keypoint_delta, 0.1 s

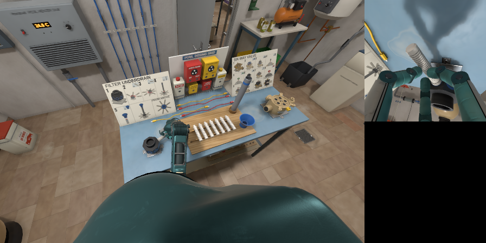R -102 702 400, -47 87 14, -26 1 -97, 11, tips 0 -15 152, 11 6 151, -12 7 152. Base. Head -26 55. Camera 1639, 0 82 57, 100 0 0

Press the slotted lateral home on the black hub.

R500500501508500533490501466t500484500i517510502m484509501 B500500500
